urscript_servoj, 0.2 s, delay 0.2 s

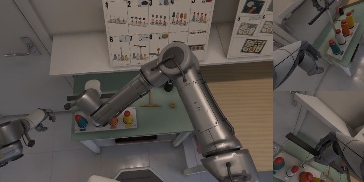R joints 92 11 -106 105 46 -78 128, 543 163 995, 1 0 -100, 100 -1 1, 19, tips 15 32 134, 26 66 135, 7 67 136, -11 47 60. L joints 14 87 -63 121 20 -18 51, 454 402 904, 0 0 -100, -87 50 0, 33, tips 14 -26 134, 26 -75 135, 6 -75 135, -11 -43 71. Torso joints 850. Base. Camera 151 -5 1884, 41 -3 -91, -8 -100 0
servoj([1.6119, 0.1932, -1.8420, 1.8262, 0.8048, -1.3630, 2.2260]) # right
rq_move(209) # right
set_thumb([0.015, 0.032, 0.134]) # right
set_index([0.026, 0.066, 0.135]) # right
set_middle([0.007, 0.067, 0.136]) # right
set_ring([-0.011, 0.047, 0.060]) # right
servoj([0.2471, 1.5263, -1.0989, 2.1090, 0.3426, -0.3225, 0.8876]) # left
rq_move(174) # left
set_thumb([0.014, -0.026, 0.134]) # left
set_index([0.026, -0.075, 0.135]) # left
set_middle([0.006, -0.075, 0.135]) # left
set_ring([-0.011, -0.043, 0.071]) # left
set_torso([0.850])
set_base([0.000, 0.000, 0.0000])

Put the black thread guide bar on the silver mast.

servoj([1.6183, 0.1976, -1.8335, 1.8326, 0.8128, -1.3680, 2.2218]) # right
rq_move(179) # right
set_thumb([0.014, 0.026, 0.134]) # right
set_index([0.026, 0.074, 0.135]) # right
set_middle([0.007, 0.074, 0.136]) # right
set_ring([-0.011, 0.045, 0.065]) # right
set_ring([-0.011, -0.043, 0.072]) # left
set_base([0.000, 0.000, 0.0004])
